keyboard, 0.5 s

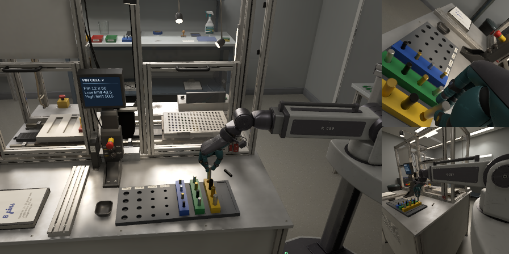R 89 713 961, 0 100 0, -100 0 -9, 8, tips 14 35 121, 23 58 122, 6 59 123, -8 29 64, -17 31 57. Base. Camera 1718, 1 49 87, 100 -2 0

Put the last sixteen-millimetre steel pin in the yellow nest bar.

> f27 w1 x8
